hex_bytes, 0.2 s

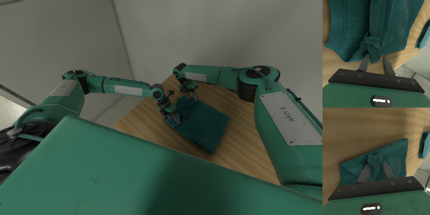R 215 579 439, 49 76 -43, 58 -65 -49, 40. L 82 574 273, 49 76 -42, 57 -65 -50, 40. Base. Head 18 57. Camera 632, 0 84 54, 100 0 0

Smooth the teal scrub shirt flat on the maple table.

8028048027F87F87FDA3C7FA80E7FB800800800A3F800800800800800
